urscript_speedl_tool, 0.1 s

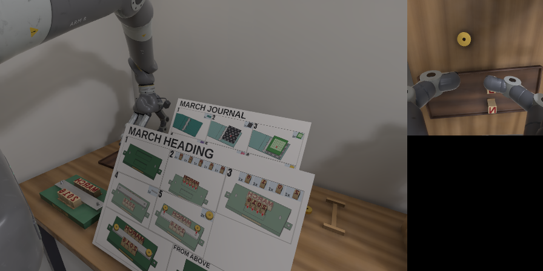R -193 374 800, 7 100 -7, -58 -2 -82, 32, tips 0 -33 160, 30 122 158, 0 22 158, -30 122 159. Base. Camera 1265, 1 42 91, 100 -2 0

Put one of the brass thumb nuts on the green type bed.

speedl(in_tool([0.137, -0.092, 0.025, 0.02, -0.26, 0.38]), a=5)
rq_move(199)
set_thumb([0.000, 0.000, 0.000])
set_index([0.000, 0.000, 0.000])
set_middle([0.000, 0.000, 0.000])
set_ring([0.000, 0.000, 0.000])
set_base([0.000, 0.000, 0.00])
